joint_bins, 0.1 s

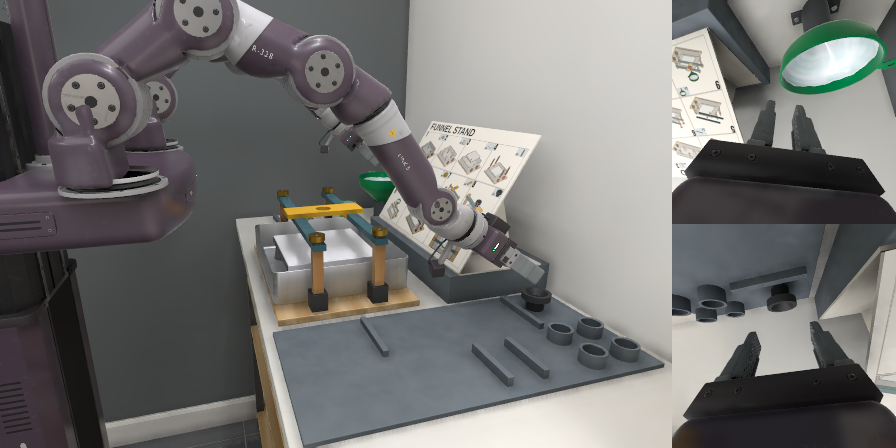R joints 1 52 49 43 1 -19 -1, 706 -196 102, 82 -1 -57, 2 100 0, 70. L joints 29 36 53 34 60 32 -102, 655 403 213, 71 -13 -69, 36 91 20, 26. Torso joints 793. Base. Camera 192 -804 406, 26 92 -30, 96 -27 -1

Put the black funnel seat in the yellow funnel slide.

128 128 128 128 128 128 128 190 128 128 128 128 128 128 128 71 128 128 128 128
